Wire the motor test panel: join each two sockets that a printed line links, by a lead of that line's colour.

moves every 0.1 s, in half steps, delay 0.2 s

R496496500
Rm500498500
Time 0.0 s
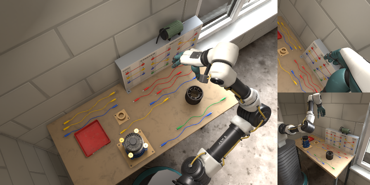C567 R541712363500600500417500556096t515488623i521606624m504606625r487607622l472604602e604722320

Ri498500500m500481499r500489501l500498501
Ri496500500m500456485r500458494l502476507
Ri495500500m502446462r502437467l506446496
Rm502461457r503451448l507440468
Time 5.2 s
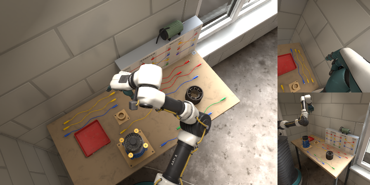C567 R473709339493600499407494535072t515488623i515606624m506544575r490540567l479539560e546723310

R445518537498502513500
R438520538495502513500e436548530
R434524538495502513500e436544524
R428528536494502513500e426550523
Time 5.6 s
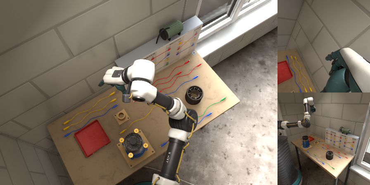C567 R463713346485599497408487536072t515488623i515606624m506544575r490540567l479539560e536731316

R424532531495502511500
R417534528495502511500
R411538522493502510500
R406540518491504509500
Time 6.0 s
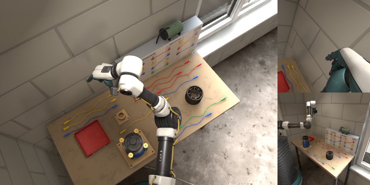C567 R448720354477597492410481538072t515488623i515606624m506544575r490540567l479539560e521741321

R402542509492504507500
R399544501493502505500
R397546491493502505500
R396544484493502505500
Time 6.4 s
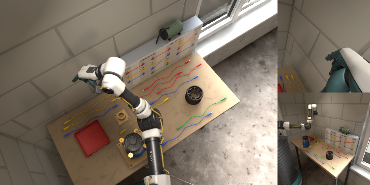C567 R429729357471595487411479541072t515488623i515606624m506544575r490540567l479539560e502751321

R398542476492500503500
R401540466493500501500
R403540458494500499500
R407536453496500500500
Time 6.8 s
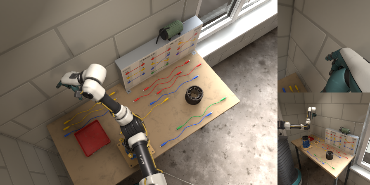C567 R407739353469593481412479543072t515488623i515606624m506544575r490540567l479539560e482759316

R411532446496498498500
R417530443497498496500
R424526442497498496500
R429522440497498496500
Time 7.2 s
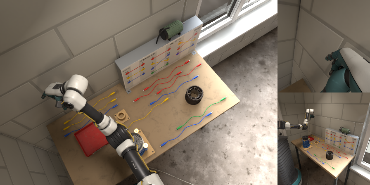C567 R388747344470593477411482543072t515488623i515606624m506544575r490540567l479539560e465764307

R436518441497498496500
R446516444499498497500
R453512447499496497500
R462510452
